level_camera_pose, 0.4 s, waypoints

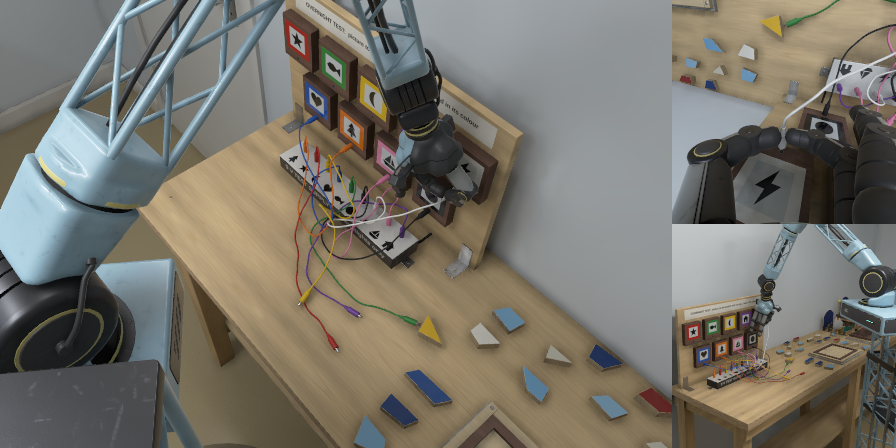R 207 911 751, 35 94 -6, -66 29 69, 4, tips 0 -15 158, 30 94 177, 0 12 161, -30 94 177. Base. Camera 1156, 0 80 60, 100 0 0
R552728438535594494434529569004t500500500i500500500m500500500r500500500 B500500500

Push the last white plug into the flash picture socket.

R553728439535594494434529569000t500510493m500484490
